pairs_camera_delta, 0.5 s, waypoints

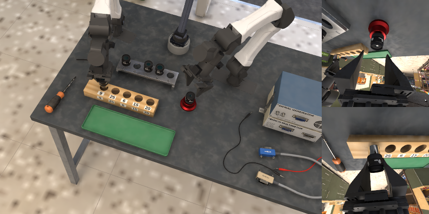R -228 -107 1354, -9 79 60, 99 10 2, 37. L 129 -70 1347, -53 69 49, 56 72 -41, 60. Camera 1181, 8 -54 -84

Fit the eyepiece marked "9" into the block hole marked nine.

R: position x=-1 y=+10 z=+4 rotation rx=-1.5 ry=+0.1 rz=+0.1 grip=-10 | L: position x=+0 y=+0 z=+0 rotation rx=-0.1 ry=+0.2 rz=-0.6
